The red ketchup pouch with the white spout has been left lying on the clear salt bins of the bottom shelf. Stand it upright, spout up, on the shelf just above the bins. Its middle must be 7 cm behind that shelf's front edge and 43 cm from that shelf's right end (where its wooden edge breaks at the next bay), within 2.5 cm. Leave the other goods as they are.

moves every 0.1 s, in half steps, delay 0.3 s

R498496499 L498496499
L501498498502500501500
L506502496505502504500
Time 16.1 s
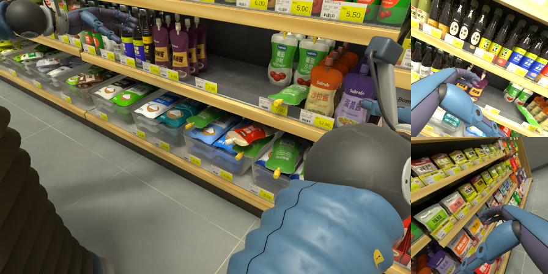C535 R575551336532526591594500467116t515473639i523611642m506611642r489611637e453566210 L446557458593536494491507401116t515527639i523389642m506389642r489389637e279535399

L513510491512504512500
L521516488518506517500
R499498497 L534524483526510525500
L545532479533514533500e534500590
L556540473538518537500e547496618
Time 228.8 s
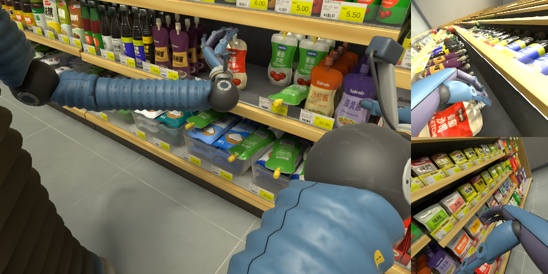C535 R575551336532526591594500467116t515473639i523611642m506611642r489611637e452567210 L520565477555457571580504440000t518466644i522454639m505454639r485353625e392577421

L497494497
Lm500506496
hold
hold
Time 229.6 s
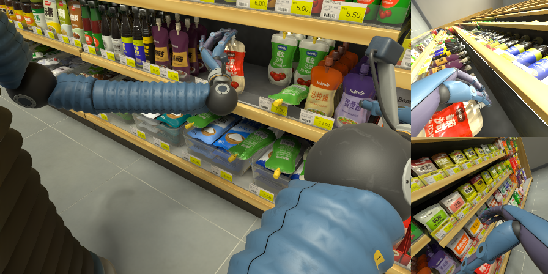C535 R575551336532526591594500467116t515473639i523611642m506611642r489611637e452567210 L520565475555456571580504440000t518466644i522454639m505454638r485353625e391578420

hold
hold
hold
hold
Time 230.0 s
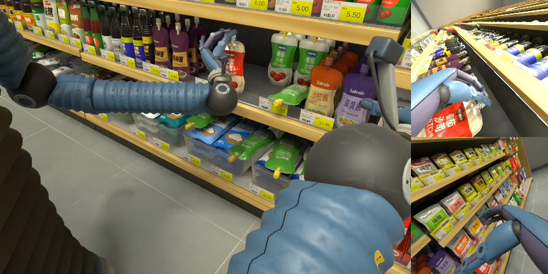C535 R575551336532526591594500467116t515473639i523611642m506611642r489611637e452567210 L520565475555456571580504440000t517466644i522454639m505453639r485353625e391578420

hold
hold
hold
hold
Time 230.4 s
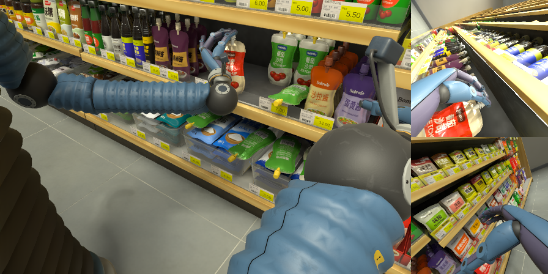C535 R575551336532526591594500467116t515473639i523611642m506611642r489611637e452567210 L520565475555456571580504440000t517466644i522454639m505453638r485353625e391578420

hold
hold
hold
hold
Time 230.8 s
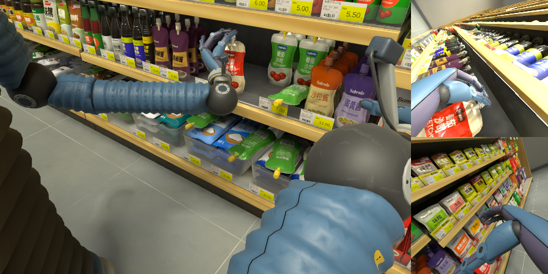C535 R575551336532526591594500467116t515473639i523611642m506611642r489611637e452567210 L520565475555456571580504440000t517466644i522454639m505453639r485353625e391578420

hold
hold
hold
hold
hold
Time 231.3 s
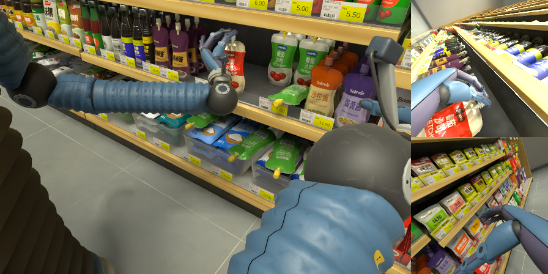C535 R575551336532526591594500467116t515473639i523611642m506611642r489611637e452567210 L520565475555456571580504440000t517466644i522454639m505453639r485353625e391578420

hold
hold
hold
hold
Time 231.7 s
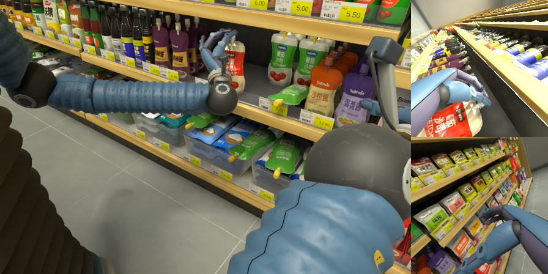C535 R575551336532526591594500467116t515473639i523611642m506611642r489611637e452567210 L520565475555456571580503440000t516466644i522454639m505453639r485353625e391578420

hold
hold
hold
hold
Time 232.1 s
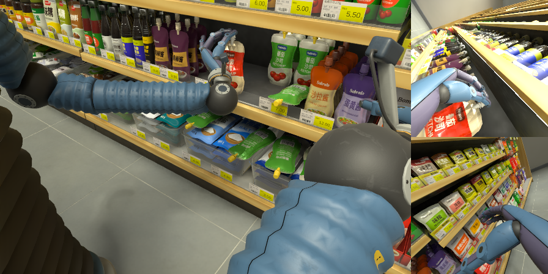C535 R575551336532526591594500467116t515473639i523611642m506611642r489611637e452567210 L520565475555456571580504440000t517466644i522454639m505453638r485353625e391578420

hold
hold
hold
hold
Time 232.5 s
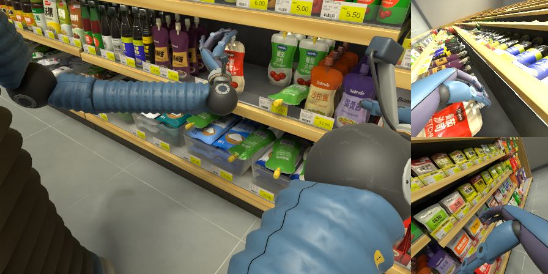C535 R575551336532526591594500467116t515473639i523611642m506611642r489611637e452567210 L520565475555456571580504440000t517466644i522454639m505453638r485353625e391578420

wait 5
L500492500
L500490500
L502490501
L503490503
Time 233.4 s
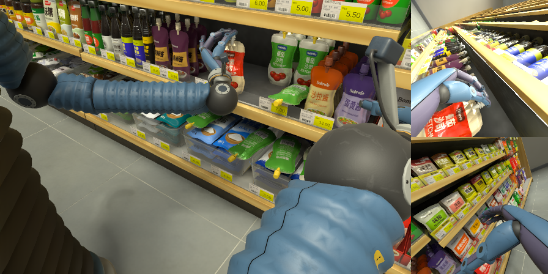C535 R575551336532526591594500467116t515473639i523611642m506611642r489611637e452567210 L520565475555456571580504440000t517466644i522454639m505453638r485353625e391578420

L504492506
L506492507
L506494505e512494508
L506496505
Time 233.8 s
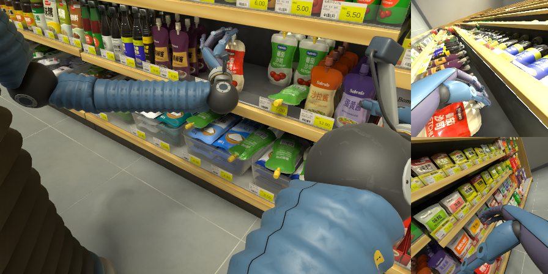C535 R575551336532526591594500467116t515473639i523611642m506611642r489611637e452567210 L520564476555456571580503440000t517466644i522454639m505453638r485353625e392578420

L504496506
L504498506
L503498503
L500498500
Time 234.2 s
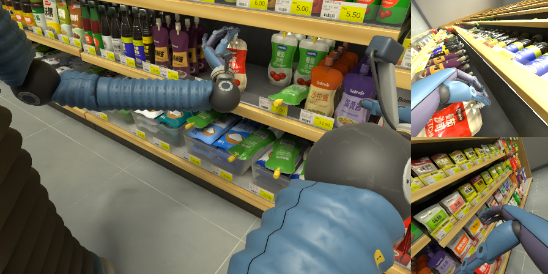C535 R575551336532526591594500467116t515473639i523611642m506611642r489611637e452566210 L522565477555456571580503440000t517466644i522454639m505453638r485353625e393577422

L499500497
L497502497
L497502497
L497500497
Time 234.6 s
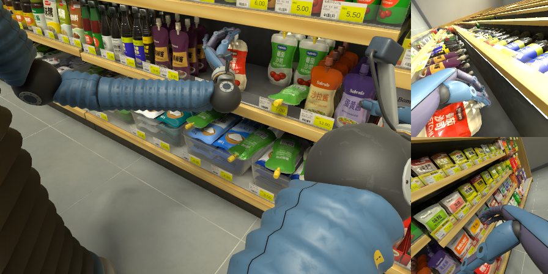C535 R575551336532526591594500467116t515473639i523611642m506611642r489611637e452566210 L522566478555456571580503440000t517466644i522454639m505453638r485353625e394577421

L497500497
hold
hold
hold
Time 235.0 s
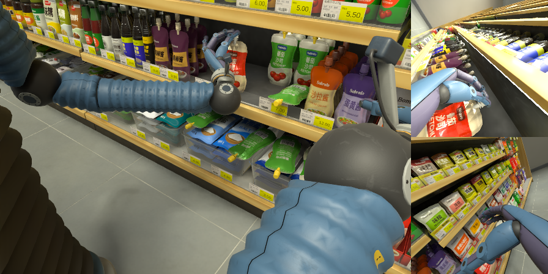C535 R575551336532526591594500467116t515473639i523611642m506611642r489611637e452566210 L522567477555456571580503440000t517466644i522454639m505453638r485353625e394577421

hold
Lm500507495
hold
hold
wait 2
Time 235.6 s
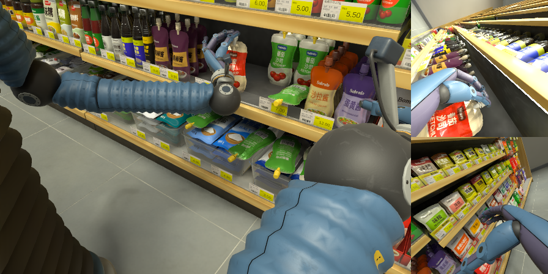C535 R575551336532526591594500467116t515473639i523611642m506611642r489611637e452566210 L522567477555456571580504440000t517466644i522454639m505454638r485353625e394577421

hold
hold
hold
hold
hold
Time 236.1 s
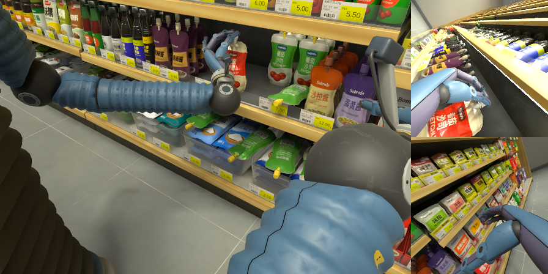C535 R575551336532526591594500467116t515473639i523611642m506611642r489611637e452566210 L522567477555456571580503440000t517466644i522454639m505453638r485353625e394577421

hold
hold
hold
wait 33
L499496497
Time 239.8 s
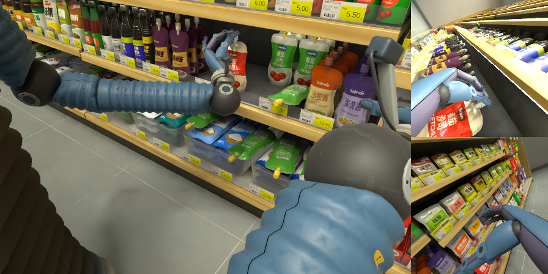C535 R575551336532526591594500467116t515473639i523611642m506611642r489611637e452566210 L522567477555456571580503440000t517466644i522454639m505453638r485353625e394577421

L496496494
L494494489
L493494486
L491494485
L491494485
L493494486
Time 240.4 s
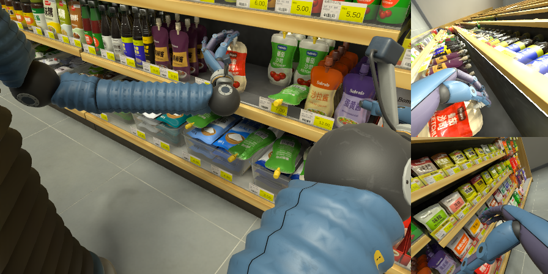C535 R575551336532526591594500467116t515473639i523611642m506611642r489611637e452566210 L521567475555456571580503440000t517466644i522454639m505453638r485353625e393577420

L495496491
hold
hold
hold
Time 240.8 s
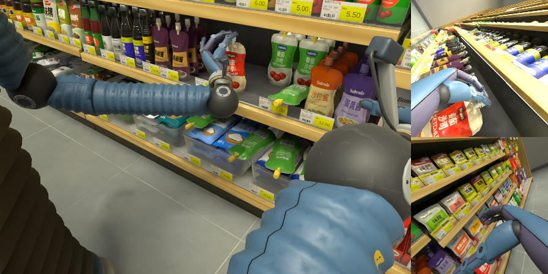C535 R575551336532526591594500467116t515473639i523611642m506611642r489611637e452566210 L520566473555457571580504440000t517466644i522454639m505453638r485353625e391578419

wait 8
Lt499496500i500501501m501502500
Lt499513500i500495501m501495501
Lt502509501m500496500
Lt502507502i500494502m499495501
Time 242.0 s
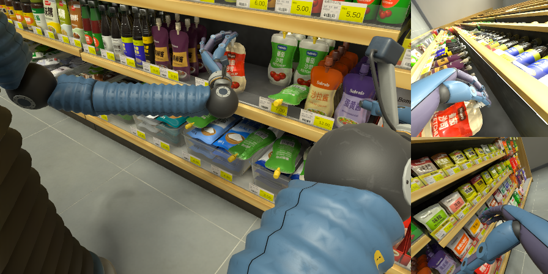C535 R575551336532526591594500467116t515473639i523611642m506611642r489611637e452566210 L520566473555456571580504440000t517466644i523453639m505453638r485353625e391578419

Lt502506501i500493502m500494501
Lt500508501i499493502m500494502
Lt499510501i499494501m500494502
Lt499510500i499494501m500494502
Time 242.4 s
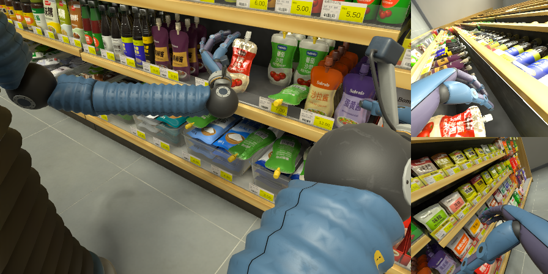C535 R575551336532526591594500467116t515473639i523611642m506611642r489611637e452566210 L520566473555456571580503440018t519478646i522445641m505446639r485353625e391578419

Lt499511500i499494501m500494501
Lt498512499i499494501m500495501
Lt498512499i500494501m500494501
Lt498513498i500494501m500494501
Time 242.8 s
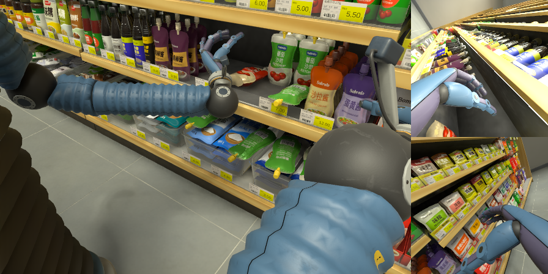C535 R575551336532526591594500467116t515473639i523611642m506611642r489611637e452566210 L520566473555456571580503440036t518489646i521438643m505439642r485353625e391578419

Lt498513497i501495500m500494500
Li501495500m500494500
Li501495500m500494501
Li500494500m500494501
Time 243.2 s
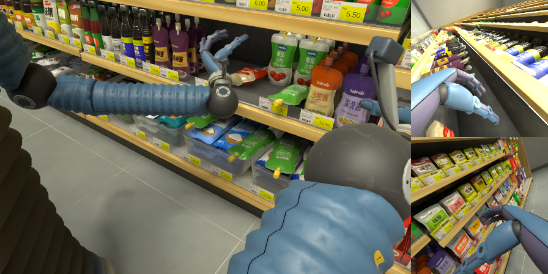C535 R575551336532526591594500467116t515473639i523611642m506611642r489611637e452566210 L520566473555456571580503440060t515505644i521430644m505431643r485353625e391578419

Li500494500m500494500
Lt500499500i500494500m500495500
Lt500495500i501491499m501491499r503536514
L500500500497500503500t500496499i501489499m501489499r505556512
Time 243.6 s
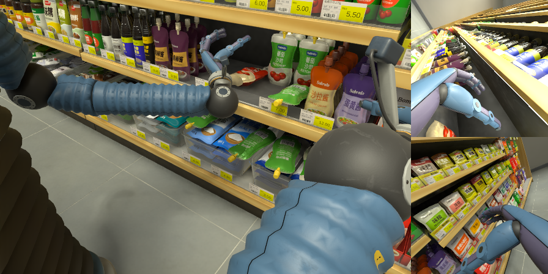C535 R575551336532526591594500467116t515473639i523611642m506611642r489611637e452566210 L520566473555456571580503440070t515509644i522423644m505424643r485353625e391578419

L500506500492502507500t500501498i501489499m500488499r504540506
L499516502489502515500t500507500i500489500m500489500r501515499
L498522504484502521500t500512498i500489499m500489500r500497500e483502499
L500528504477504527500t500509498i500492500m500491500r500496501e479504497
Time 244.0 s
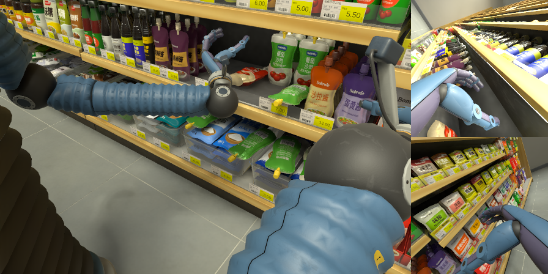C535 R575551336532526591594500467116t515473639i523611642m506611642r489611637e452566210 L520568473557460572580504440080t515505643i523411643m506411642r490403637e391578418

L502530505476504529500m500495500e480504495
L504530506476504529500r500498500e485504493
L507530510477502531500e492502494
L509530515477502531500e499500497
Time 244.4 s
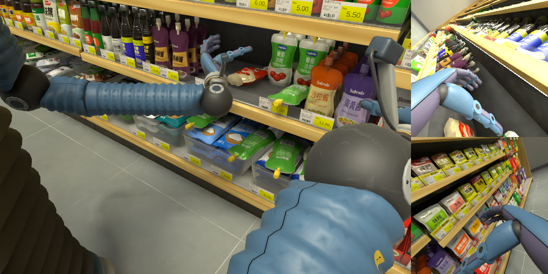C535 R575551336532526591594500467116t515473639i523611642m506611642r489611637e452567210 L521575474563482575577509437103t514517642i523399642m506399642r489399638e386579418

L513526519477502531500
L521524525479502532500
L527522532481502533500
L533518539481500533500
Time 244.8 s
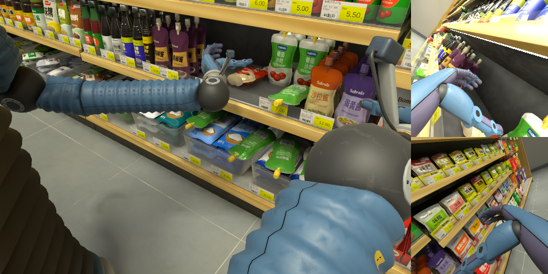C535 R575551336532526591594500467116t515473639i523611642m506611642r489611637e452566210 L523584478566509575573514434104t514518641i523399643m506399642r489398638e385579417

L537516543482500534500
L537516543483500532500e552486521
L535514543487500529500
L534514537488500525500
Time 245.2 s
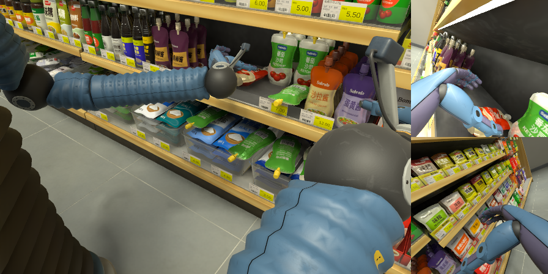C535 R575551336532526591594500467116t515473639i523611642m506611642r489611637e452567210 L530590485561535571569522431104t514518641i523399643m506399642r489398637e393578419

L528516530489500524500
L521516525492498518500
L517514521494498513500
L512516517496498509500
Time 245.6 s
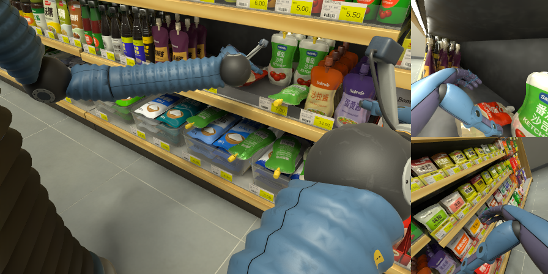C535 R575551336532526591594500467116t515473639i523611642m506611642r489611637e452567210 L537596494552553567564529428104t514518641i523399643m506399642r489398637e403575423

L509514513497498507500
L508514510497498507500
L507510510498498505500
hold
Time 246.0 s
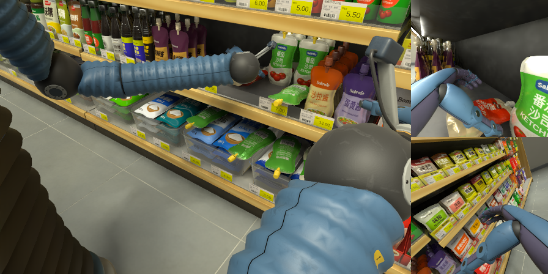C535 R575551336532526591594500467116t515473639i523611642m506611642r489611637e452567210 L539600498546559566562531428104t514518641i523399643m506399642r489398637e409573423

L500498500
hold
hold
L498496499
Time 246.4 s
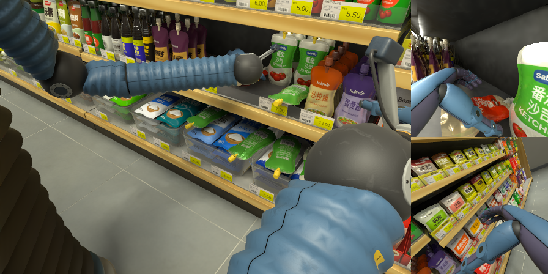C535 R575551336532526591594500467116t515473639i523611642m506611642r489611637e452567210 L540602499544561566562532429104t514518641i523399643m506399642r489398637e411573423

L495498506502500501500
L490498513502498501500e499496511
L484498515
L480498515500496500500
L477498516
L475496515500496500500
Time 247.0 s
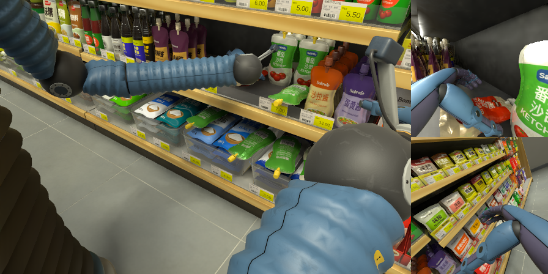C535 R575551336532526591594500467116t515473639i523611642m506611642r489611637e452567210 L539603501544560567563533429105t515519641i523399643m506399642r489398637e410572425

L473496512502496501500
L473496512502494501500
L473496512t499498501
L473496512500496500500
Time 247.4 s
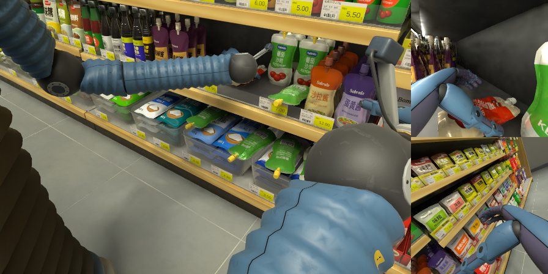C535 R575551336532526591594500467116t515473639i523611642m506611642r489611637e452567210 L534603504542561568565533431105t516519641i523399643m506399642r489398637e407573426

L473496510500496500500
L479494508500496500500t499497501
hold
L496496500
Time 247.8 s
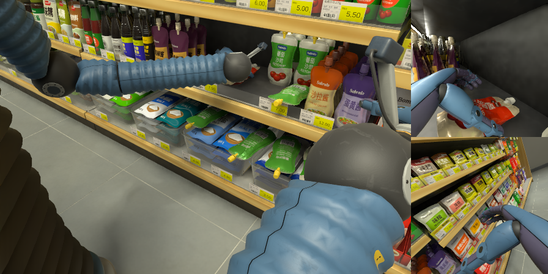C535 R575551336532526591594500467116t515473639i523611642m506611642r489611637e452567210 L528603507539560569567533433105t516519641i523399643m506399642r489398637e404574426

hold
Lt498498500
hold
hold
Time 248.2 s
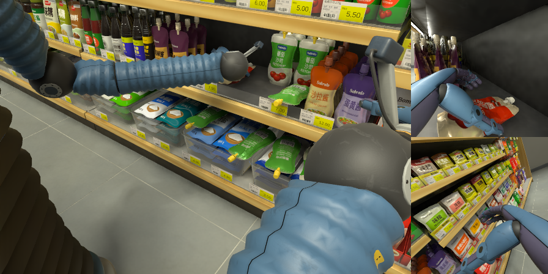C535 R575551336532526591594500467116t515473639i523611642m506611642r489611637e452567210 L526603508539561570568533434104t516518642i523399643m506399642r489398637e403574426

L498496499
Lt499499500
hold
hold
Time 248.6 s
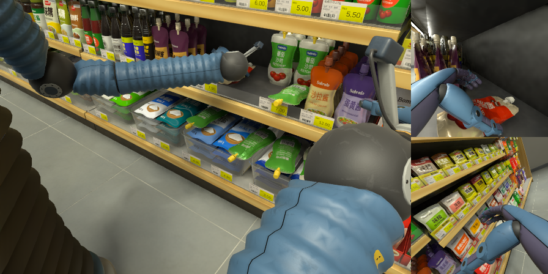C535 R575551336532526591594500467116t515473639i523611642m506611642r489611637e452567210 L526603508538561570568533434103t515517641i523399643m506399642r489398637e403574426

Lt498500500
hold
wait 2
Lt499499500
hold
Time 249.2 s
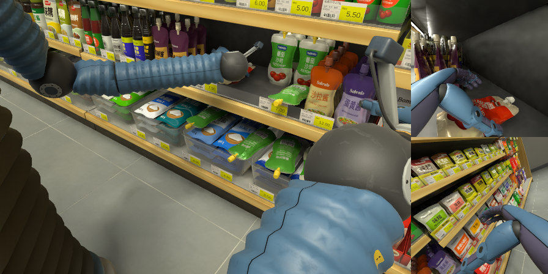C535 R575551336532526591594500467116t515473639i523611642m506611642r489611637e452567210 L526603508538561570568533434104t515518641i523399643m506399642r489398637e403574426

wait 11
Lt499499501
hold
Lt500498501
hold
hold
Lt499498500
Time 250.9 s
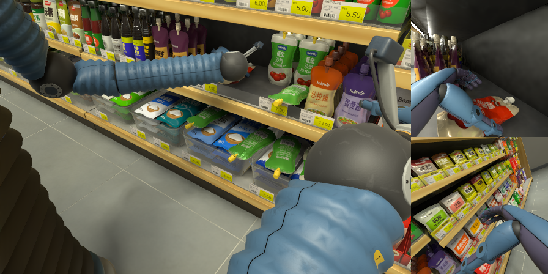C535 R575551336532526591594500467116t515473639i523611642m506611642r489611637e452567210 L526603508538561570568533434104t515518642i523399643m506399642r489398637e403574426

hold
Lt499499500
Lt499500500
hold
